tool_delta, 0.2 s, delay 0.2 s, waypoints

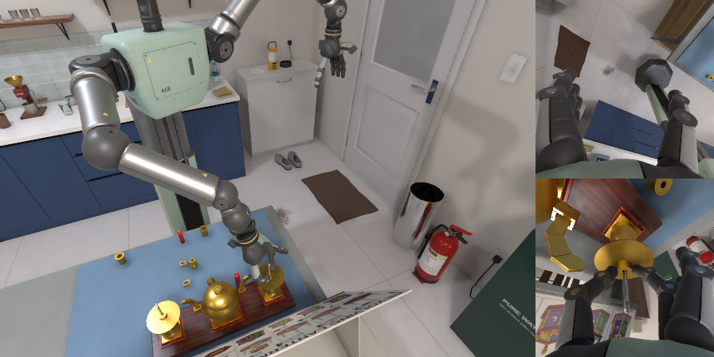R -21 752 476, 34 93 -13, 39 -1 92, 19, tips 0 -19 144, 23 77 145, 0 17 147, -23 86 142. L 228 389 1107, 0 100 0, -68 0 -74, 126, tips 0 76 145, 23 -74 147, 0 -74 147, -23 -74 147. Base. Camera 906, -2 63 78, 100 3 0

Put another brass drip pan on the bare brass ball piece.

R499500500500500500500t500500500i500501500m500500499r500502499 L500500500500500500500 B500500500
